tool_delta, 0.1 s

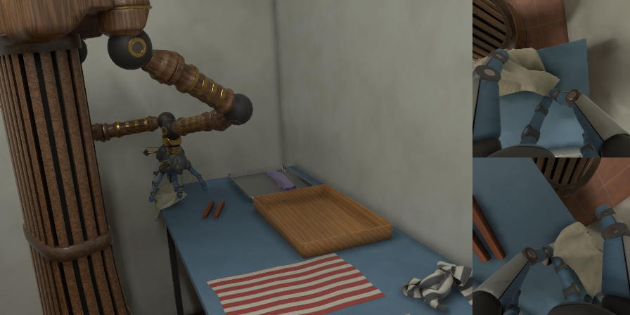R -301 668 1956, 0 100 0, -38 0 92, 0, tips 0 -9 181, 119 0 176, 0 10 181, -118 0 176. L -348 668 2146, -1 100 0, -76 0 65, 0, tips 0 8 179, 115 0 177, -1 -10 181, -129 0 171. Base. Camera 725, -2 26 97, 100 8 0

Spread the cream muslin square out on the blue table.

R481497501500500500500t500511494i500500500m500488493r500500500 L484490501500499500500t500485491i501500500m500523486r500500500 B500500500
